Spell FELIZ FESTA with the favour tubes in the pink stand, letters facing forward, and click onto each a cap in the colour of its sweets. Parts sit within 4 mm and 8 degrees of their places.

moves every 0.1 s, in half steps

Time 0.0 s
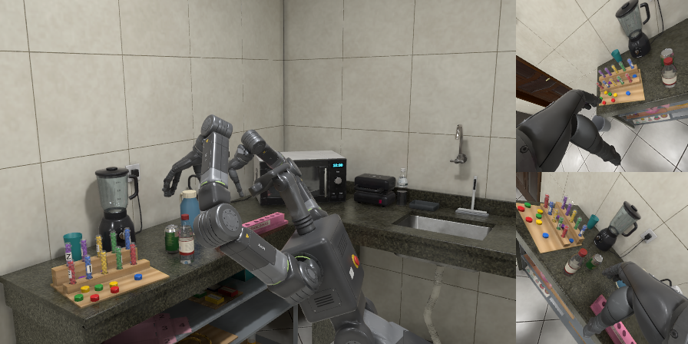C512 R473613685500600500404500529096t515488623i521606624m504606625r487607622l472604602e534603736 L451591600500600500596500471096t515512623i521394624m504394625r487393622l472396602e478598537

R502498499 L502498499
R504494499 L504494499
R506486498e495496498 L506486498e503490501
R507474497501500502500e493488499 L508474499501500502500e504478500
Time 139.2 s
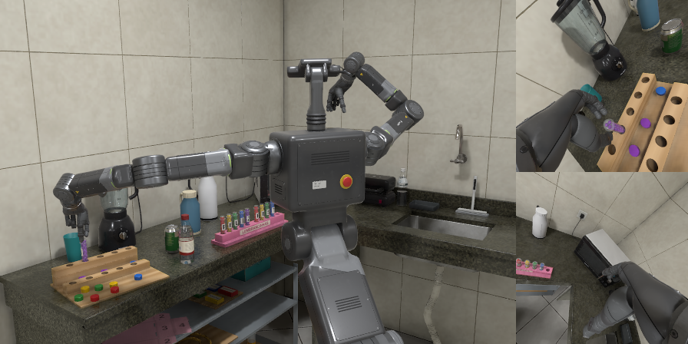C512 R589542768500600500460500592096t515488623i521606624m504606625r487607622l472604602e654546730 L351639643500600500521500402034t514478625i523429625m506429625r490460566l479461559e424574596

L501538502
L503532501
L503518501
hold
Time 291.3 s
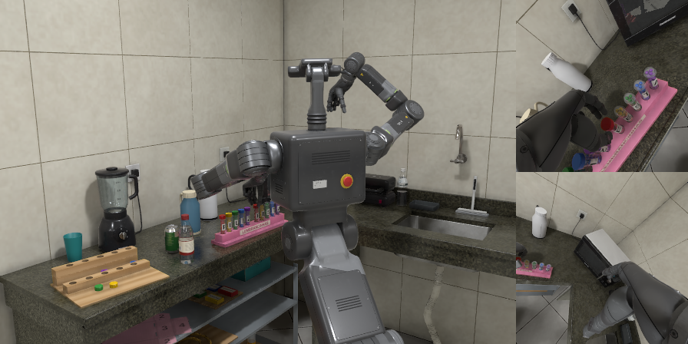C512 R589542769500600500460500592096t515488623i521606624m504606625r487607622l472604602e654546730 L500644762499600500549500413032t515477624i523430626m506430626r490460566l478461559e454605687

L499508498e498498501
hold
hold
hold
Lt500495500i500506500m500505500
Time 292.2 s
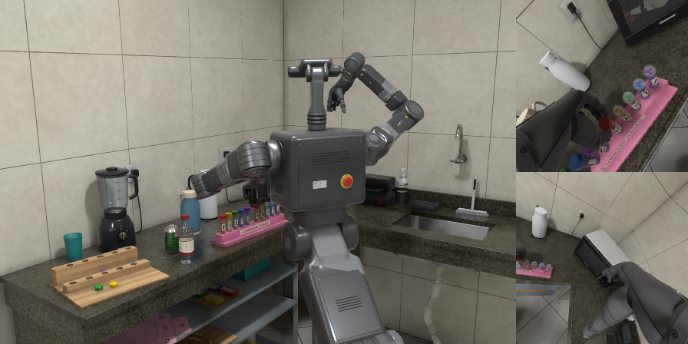C512 R589542769500600500460500592096t515488623i521606624m504606625r487607622l472604602e654546730 L500645763499600500548500413021t515472625i524436626m506436626r490460566l478461559e454605687

Lt502485495i499508497m500506497r500500497l501499497
L499496498499500498500t502486496i499507497
L499490498t501488497i499508498m500506498r500500497l501500497
L499484498r500500497l500500498
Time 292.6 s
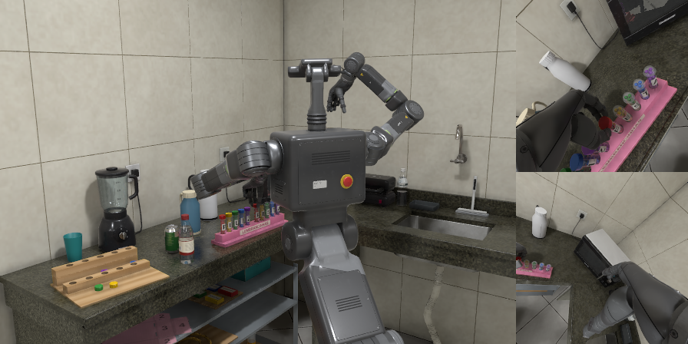C512 R589542769500600500460500592096t515488623i521606624m504606625r487607622l472604602e654546730 L500644763500600499548499413019t515471624i524436625m506437625r491460563l479461556e454605687

L499482496502500499500l500500498
L499486496r499500497l500500498
Lt502490497i499506498m500504498l500499498
L499496498t502491498m500504499r500499497l500499498
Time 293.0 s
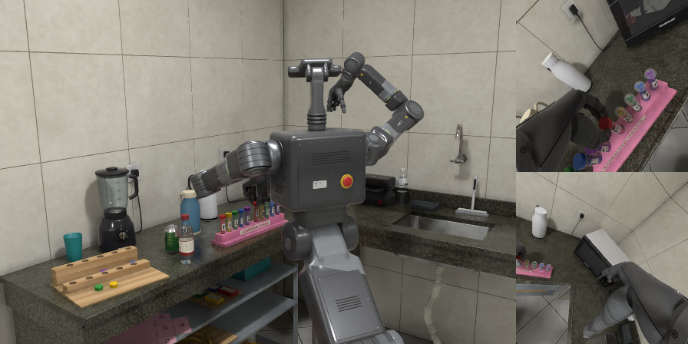C512 R589542769500600500460500592096t515488623i521606624m504606625r487607622l472604602e654546730 L500643762501600500548500413019t515471624i524437626m506437625r490460559l479460553e453604687

Li499505499l500499498
Lt501491498m500503499
L499498498r500499499l500499499
L499502498500504500500t501492499r499498499
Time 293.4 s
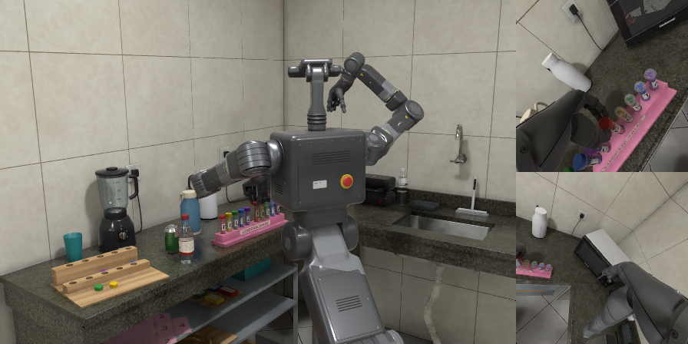C512 R589542769500600500460500592096t515488623i521606624m504606625r487607622l472604602e654546730 L500643763501600500548500412020t515471624i524437626m506437625r490459557l478459552e453604687

L499506498500506500500t501493498i499505498m500503499r499498500l500500501
L499508496500508500500
L499508496501510502500t501494499i499504499m500502500r500500501
L499508498500510500500t501493498m500502499r500501501l501500501
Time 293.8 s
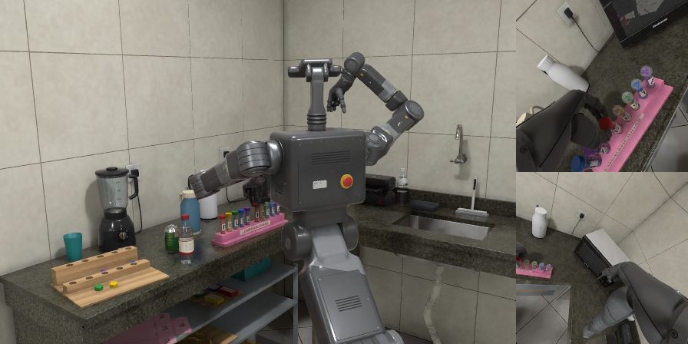C512 R589542769500600500460500592096t515488623i521606624m504606625r487607622l472604602e654546730 L500644763500600500543500410020t515472625i524437626m506437626r490458558l478459553e453604686

L499508498500508500500t501491498i499505499m500503499
hold
Lr500499499
Ll500500499
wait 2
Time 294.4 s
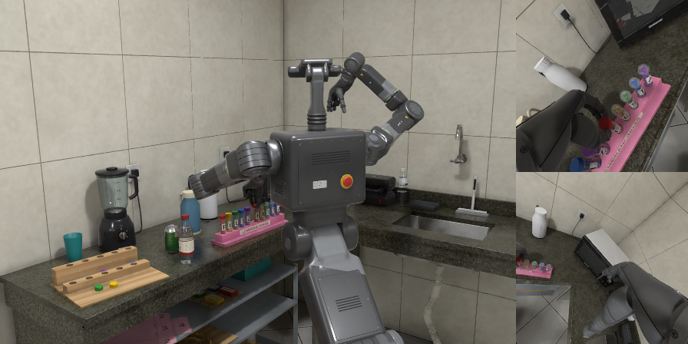C512 R589542769500600500460500592096t515488623i521606624m504606625r487607622l472604602e654546730 L500645763500600500540500409020t515472624i524437626m506437625r490458558l478459552e452605686

L499500496t501496499i499502499m500501499
L499502496t501500500i500500501m500501500l500500501
Lt500501500i500499500m500499500
L499502498t500502500i500498500m500498500
Lt500502500i500498499m500497500
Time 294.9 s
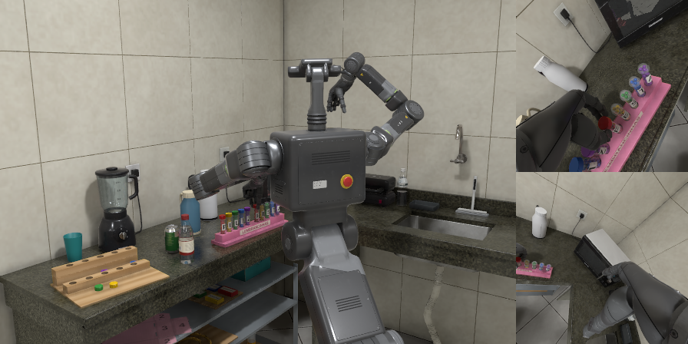C512 R589542769500600500460500592096t515488623i521606624m504606625r487607622l472604602e654546730 L500646762500600500541500409024t515474624i524435626m506435625r490458558l478459553e452605685

L499494498t500503500i500497500m500497500
L499478498t500504500i500493500m500494500r500500502l501501502
L496458495i500495500l501502503
L485434484r500503504l500501502
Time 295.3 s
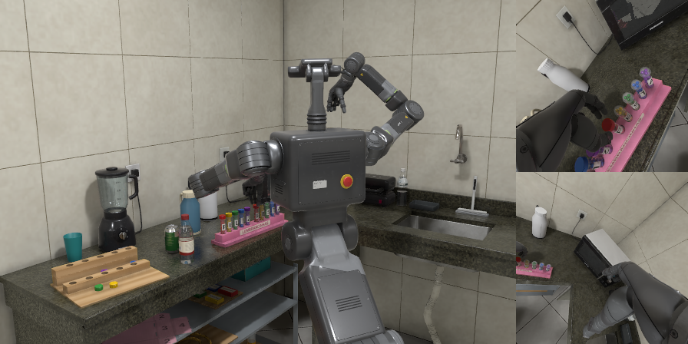C512 R589542769500600500460500592096t515488623i521606624m504606625r487607622l472604602e654546730 L500641762500600500541500409033t515477624i524429626m506429625r490458560l479460555e452604686

L470420469r500501503l500500502e466462490
L448420445r500500503l500500502e444462467
L427432426r500499503e430468444
L415448411r500500502l500500502e423478421
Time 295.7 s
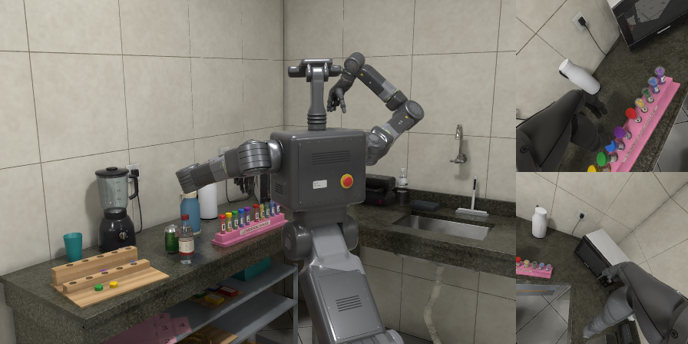C512 R589542769500600500460500592096t515488623i521606624m504606625r487607622l472604602e654546730 L489626751500600501541501409034t515478624i524429626m506429625r490459564l478460557e441597680

L410462405r500500502e423480406
L409472401r500501501e426480392
L407478402r500501501l501500501e432478379
L407482402r500501501e437472366
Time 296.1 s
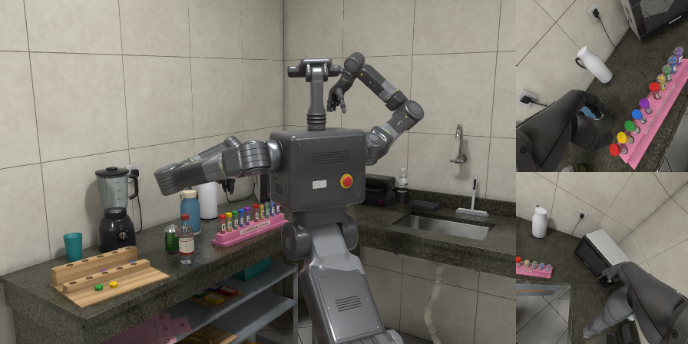C512 R589542769500600500460500592096t515488623i521606624m504606625r487607622l472604602e654546730 L470621732500600501540501409034t515478624i524429626m506429625r490460565l478460559e426593658

L409486401
L410490398
L410490398
L411492398
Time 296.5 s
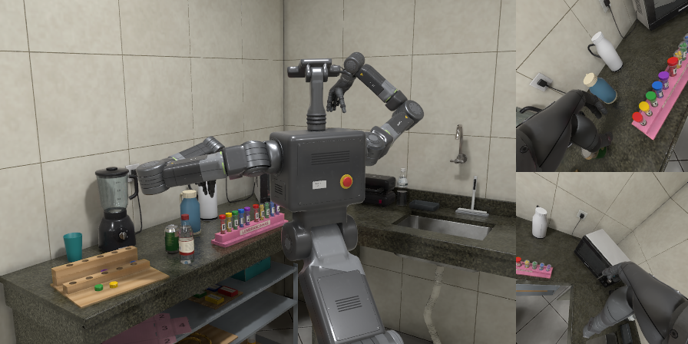C512 R589542769500600500460500592096t515488623i521606624m504606625r487607622l472604602e654546730 L452619712500600500540500409034t515478624i524429626m506429625r490460566l479460559e418585628

L411494398
L411496398
L413498397
L413500397e567402367
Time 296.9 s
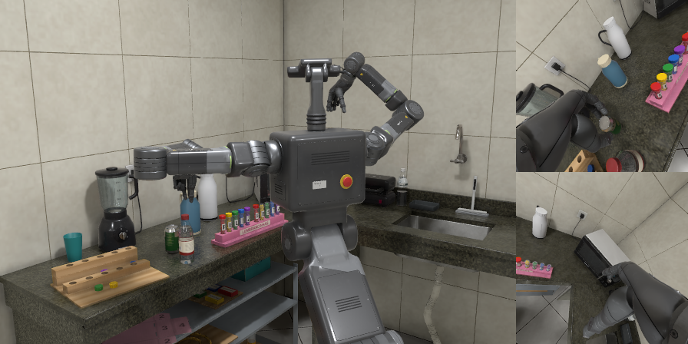C512 R589542768500600500460500592096t515488623i521606624m504606625r487607622l472604602e654546730 L437619694500600500540500408034t515478624i524429626m506429625r490460566l479460559e424567595

L415502396e577414385
L417504395
L416508394
L417514395
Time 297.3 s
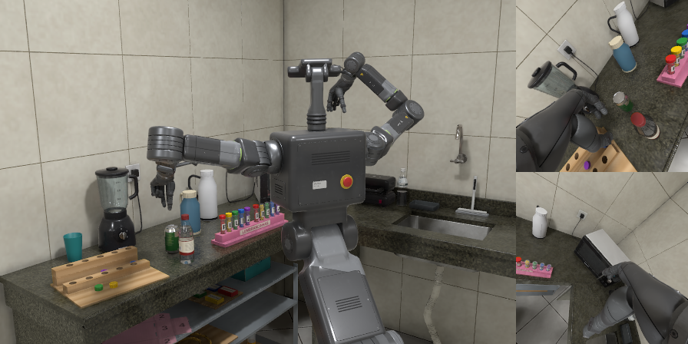C512 R589542768500600500460500592096t515488623i521606624m504606625r487607622l472604602e654546730 L418620670500600500541500409034t515478624i524429626m506429625r490460566l479460559e440551575

L418516397e558474451
L419522395e547498457
L424528397e538520461
L425536399
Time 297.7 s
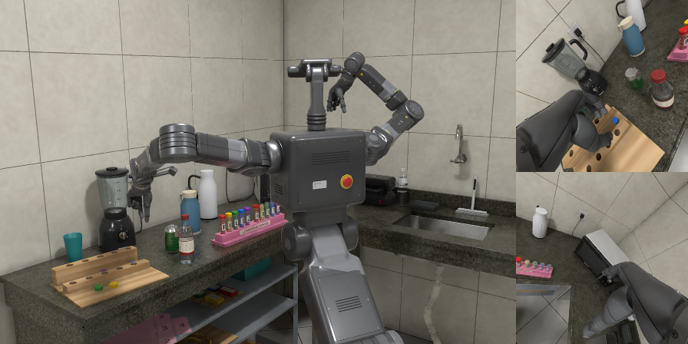C512 R589542768500600500460500592096t515488623i521606624m504606625r487607622l472604602e654546730 L402625648500600501541500409034t515478624i524429626m506429625r490460566l479460559e450549566

L427544400
L432556405
L436568409
L443584422
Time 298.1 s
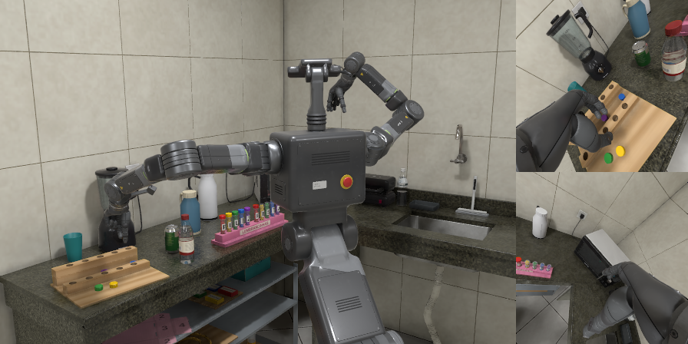C512 R589542768500600500460500592096t515488623i521606624m504606625r487607622l472604602e654546730 L389637629500600501541501409034t515478624i524429626m506429625r490460566l479460559e452560562

L449596432
L465600451
L477594470
L490574485
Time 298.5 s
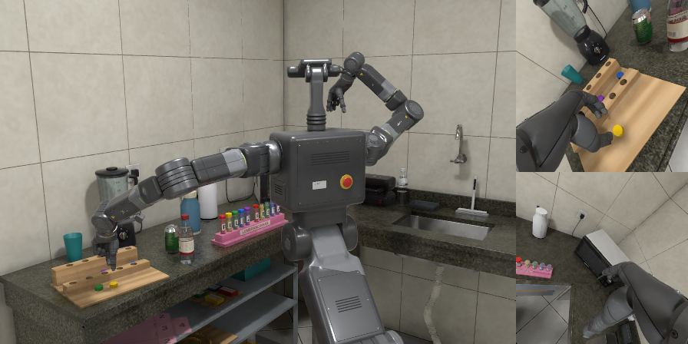C512 R589542768500600500460500592096t515488623i521606624m504606625r487607622l472604602e654546730 L382657620501600501540500409034t515478624i524429626m506429625r490460566l479460559e449572563

L496552495
L500526500
hold
hold
hold
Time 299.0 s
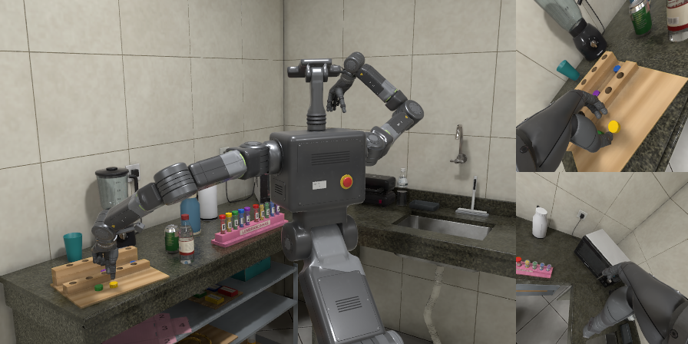C512 R589542768500600500460500592096t515488623i521606624m504606625r487607622l472604602e654546730 L382662619500600500541500409034t515478624i524429626m506429625r490460566l479460559e448576564

hold
L501498504
L502498506
L503498507
hold
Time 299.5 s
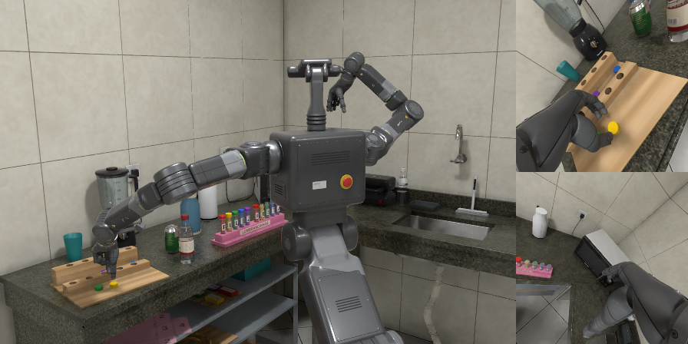C512 R589542768500600500460500592096t515488623i521606624m504606625r487607622l472604602e654546730 L382662620500600500541500409034t515478624i524429626m506429625r490460566l479460559e448576564

hold
hold
L503508501
L504520499500498500500
L502528499
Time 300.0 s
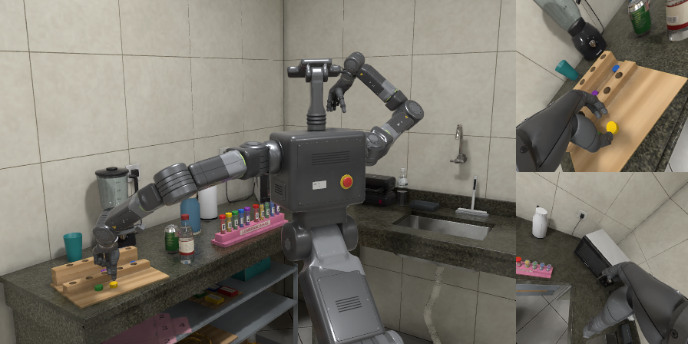C512 R589542768500600500460500592096t515488623i521606624m504606625r487607622l472604602e654546730 L382664620500600500541500409034t515478624i524429626m506429625r490460566l479460559e447577565

L503532501
L501528502
L501524502
L501514502
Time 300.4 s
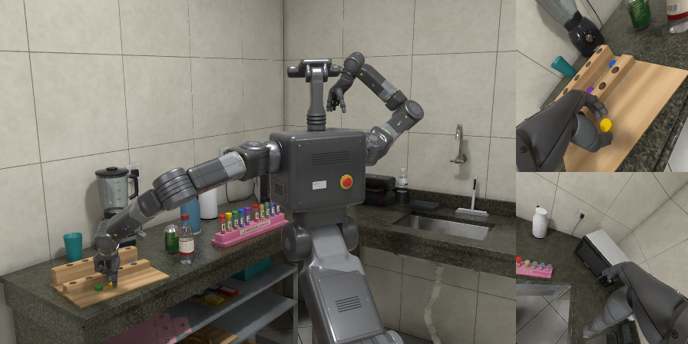C512 R589542768500600500460500592096t515488623i521606624m504606625r487607622l472604602e654546730 L382670619500600500541500409034t515478624i524429626m506429625r490460566l479460559e447580566

hold
hold
hold
Lt500495500i499507500m500505500
hold
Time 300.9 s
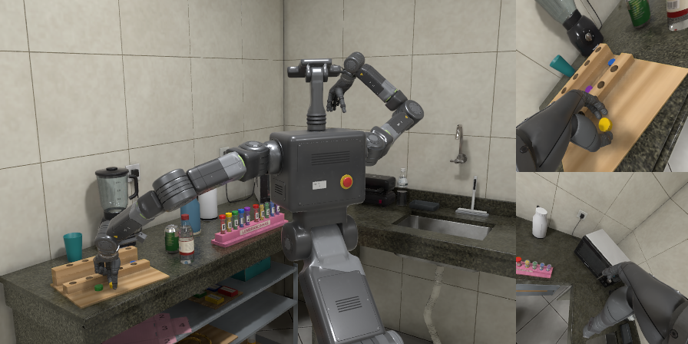C512 R589542768500600500460500592096t515488623i521606624m504606625r487607622l472604602e654546730 L382671619500600500541500409029t515476624i524432626m506431625r490460566l479460559e446581566

Lt500495500i500507500m500505500
Lt500496500i500504500m500505500
Lt500496500
Lt501493498i499505498m500503498r500500499
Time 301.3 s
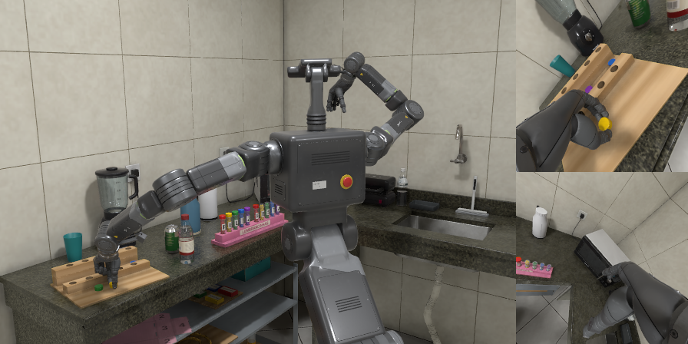C512 R589542768500600500460500592096t515488623i521606624m504606625r487607622l472604602e654546730 L382671619500600500541500409022t515473625i524436626m506435626r490460566l479460559e446581566

Lt501486496i499508497m500505497r500500497l500500497
Lt501485495
L501488502t501486496i499508498m499506498r500500497
L501472502r500500497l501499498
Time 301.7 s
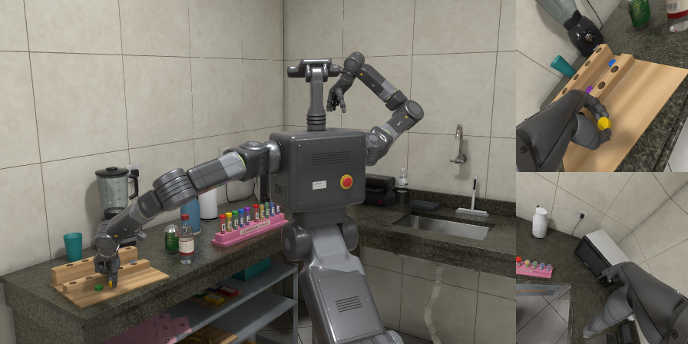C512 R589542768500600500460500592096t515488623i521606624m504606625r487607622l472604602e654546730 L382670619500600500541500409019t515471624i524438625m506435625r490460562l479460556e447580566

L504448505l501499498
L506422510m500507498r500500497l501499498
L515400522r500500497l500500498
L526388537
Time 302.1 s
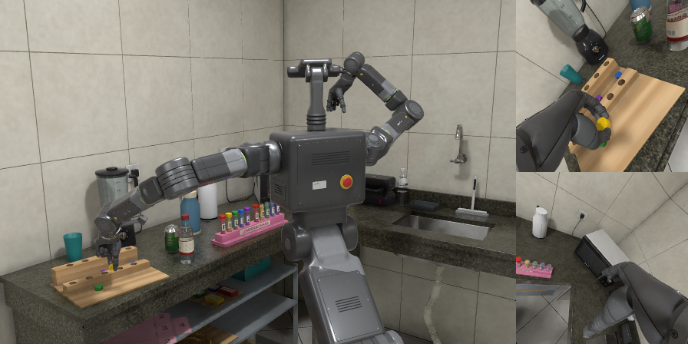C512 R589542768500600500460500592096t515488623i521606624m504606625r487607622l472604602e654546730 L384654622500600500541500409017t515470624i524440625m506435625r490460559l479459553e449572563

L538388556t501485496m500509497r500499498l500500498
L548398571m500510496
L557412583500498500500t500489497i499503499r500499498l500499498
L563424593t499491498m500509497r499499499
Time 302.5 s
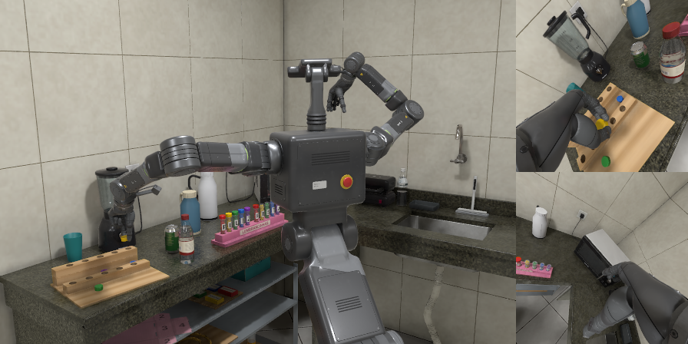C512 R589542768500600500460500592096t515488623i521606624m504606625r487607622l472604602e654546730 L394634636499600500542500409013t517467623i523445624m506435625r490459557l478459551e452557562

L567440598t498492498i500501500m500508497
L571450603499498498500t498493498r500498499
L575458606t498494498i500499500m500506498
L577466607t498496499
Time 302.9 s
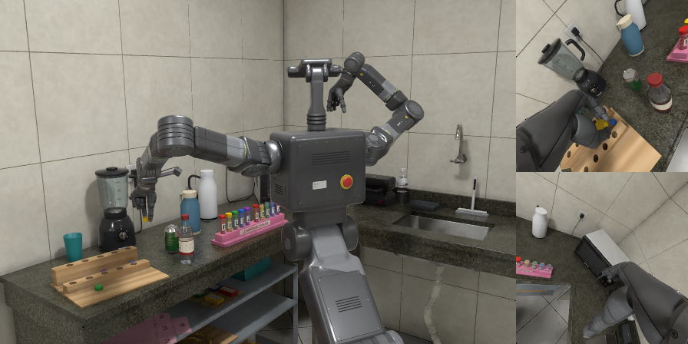C512 R589542768500600500460500592096t515488623i521606624m504606625r487607622l472604602e654546730 L407625654500600499542499409014t516468624i523445624m506435626r490457556l478458551e448544569

L577474607502498499500t498497499i500498501m500505498e457504539
L580478608t498497499r499500501l500500501e445534541
L577482607502496499500m500506498e434556550
L577486607e424574567
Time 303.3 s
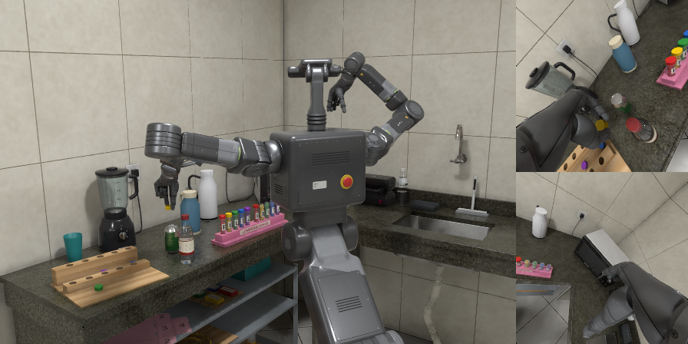C512 R589542768500600500460500592096t515488623i521606624m504606625r487607622l472604602e654546730 L423621675500600499543499410016t515470624i523443625m506435625r490457557l478458552e438549578

L577490605
L578492602
L578496598500498500500
L577498596
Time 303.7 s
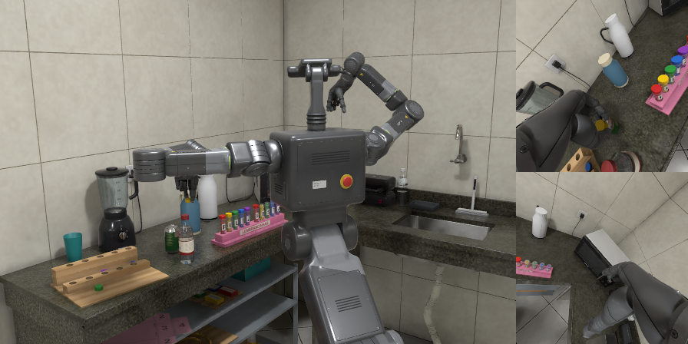C512 R589542768500600500460500592096t515488623i521606624m504606625r487607622l472604602e654546730 L440619697500600500545500411016t515470624i523443625m506435625r490457557l478458552e423569598

L578500594500498500500t499497500i501499500m500504499r500501501l501501501
L581502595t499498500r500501502l501501502
L584502598500498500500r500501502e507582667
L588502601t500496499m500503499r500500502e522562668
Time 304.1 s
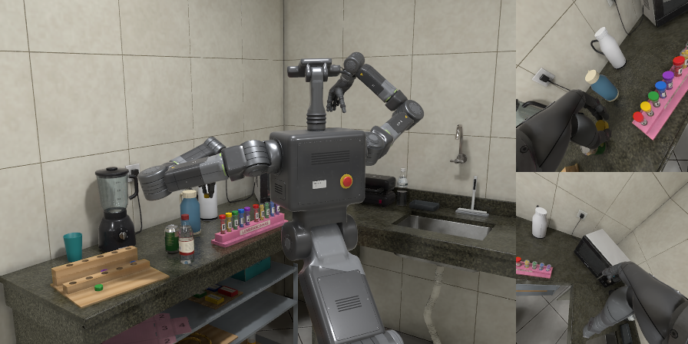C512 R589542769500600500460500592096t515488623i521606624m504606625r487607622l472604602e654546730 L456620717500600500546500411018t514471625i524442625m506436625r490458559l478459554e420590630

L590502600l500500501e540546663
L591506597e551538650
L593508596502498499500e562526639
L593510596
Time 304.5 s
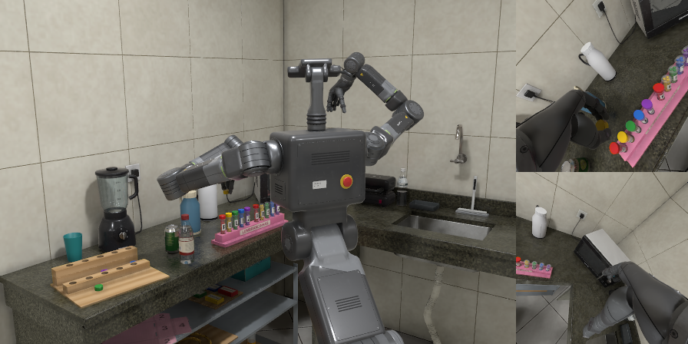C512 R589542769500600500460500592096t515488623i521606624m504606625r487607622l472604602e654546730 L475621737500600500547499412017t514471624i524442625m506435626r490458560l478459554e429597660

L592512595
L591514593501498502500
L590520591
L588526592
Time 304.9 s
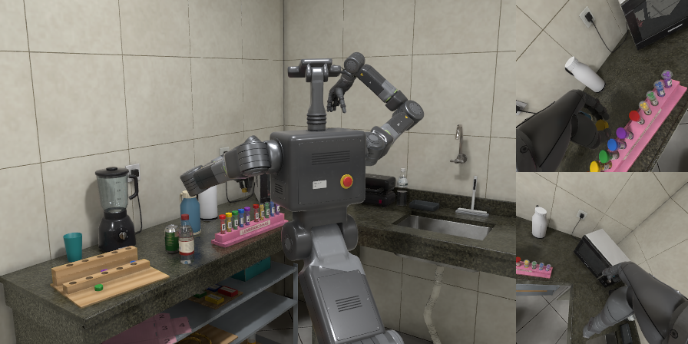C512 R589542769500600500460500592096t515488623i521606624m504606625r487607622l472604602e654546730 L493625756499600499548499412017t514471624i524442625m506435626r490458560l478459554e445600682

L581536584e583502566
L570544571e572504551
L550546549
L528546527
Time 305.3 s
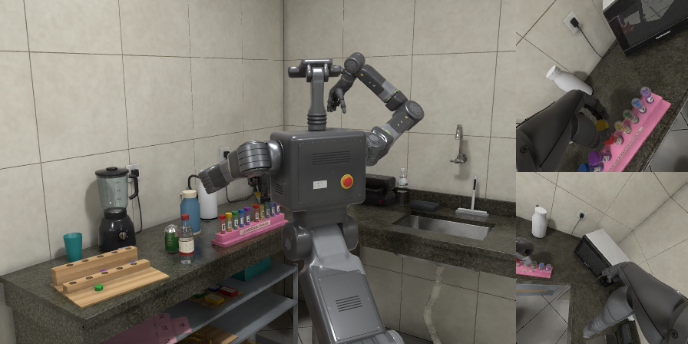C512 R589542769500600500460500592096t515488623i521606624m504606625r487607622l472604602e654546730 L505633769499600499548500412017t515471624i524442625m506435626r490458560l478459554e460601694

L511532511
L501516502502498499500
hold
hold
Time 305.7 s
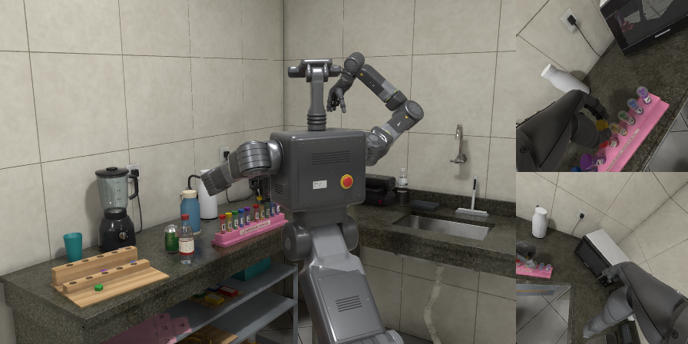C512 R589542769500600500460500592096t515488623i521606624m504606625r487607622l472604602e654546730 L507637770499600500549500413017t515471624i524442625m506435626r490458560l478459554e463603694

hold
hold
hold
L498498494
L497498493
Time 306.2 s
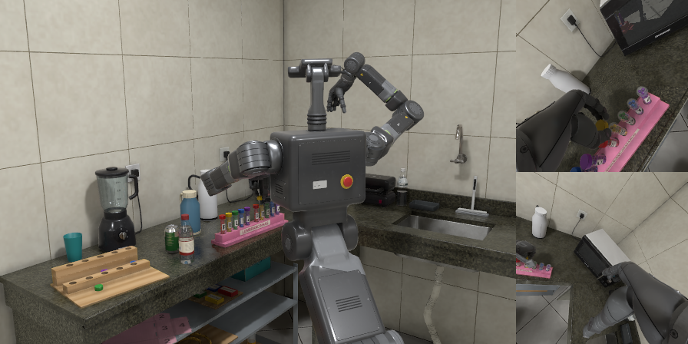C512 R589542769500600500460500592096t515488623i521606624m504606625r487607622l472604602e654546730 L507637770499600500549500413017t515471624i524442625m506435626r490458560l478459554e462603694

hold
hold
hold
L499498498501496497500
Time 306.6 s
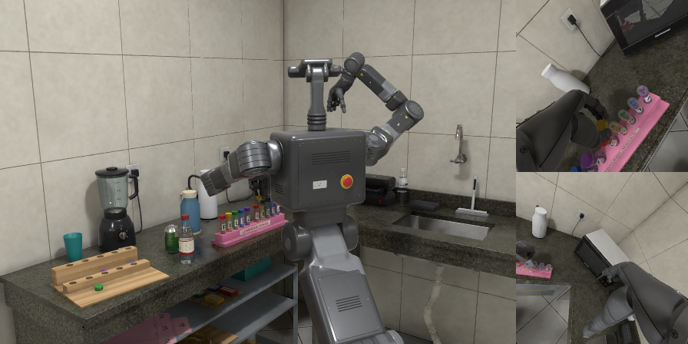C512 R589542769500600500460500592096t515488623i521606624m504606625r487607622l472604602e654546730 L507637770500600500549500413017t515471624i524442625m506435626r490458560l478459554e462603693

L500500500501490497500
L502502499500486500500
L502502499500484500500
L503502501500484500500
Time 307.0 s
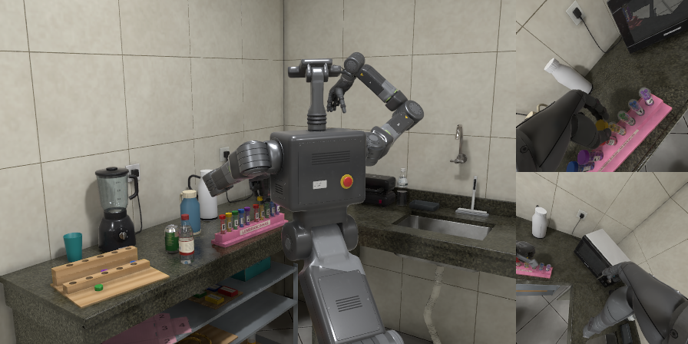C512 R589542769500600500460500592096t515488623i521606624m504606625r487607622l472604602e654546730 L507638770500600500557500418017t515471624i524442625m506435626r490458560l478459554e464604694

L501502502500484500500
L501502502500484500500
L500502500500482500500
L502502499500482500500
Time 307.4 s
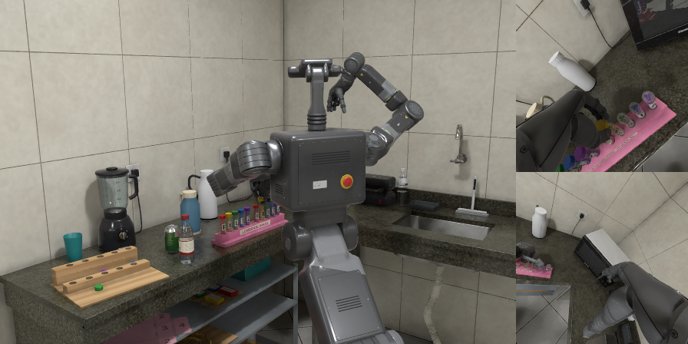C512 R589542769500600500460500592096t515488623i521606624m504606625r487607622l472604602e654546730 L508639771501600500566499425017t515471624i524442625m506435626r490458560l478459554e468604696

L502504499500484500500
L503504501500484500500
L501504502500484500500
L500510500500490500500
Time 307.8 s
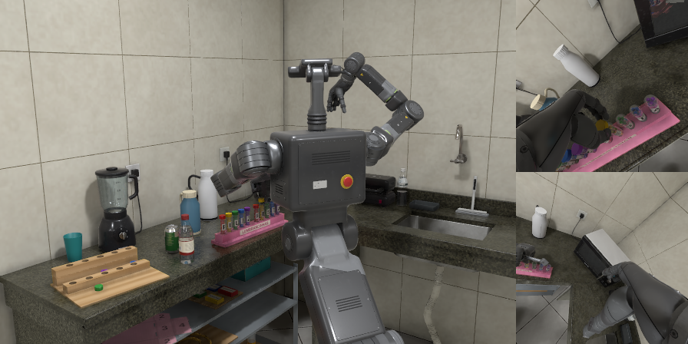C512 R589542769500600500460500592096t515488623i521606624m504606625r487607622l472604602e654546730 L508640772501600500574499433017t515471624i524442625m506435626r490458560l478459554e472605697

L499516498
L499520496
L499518496
L499510498
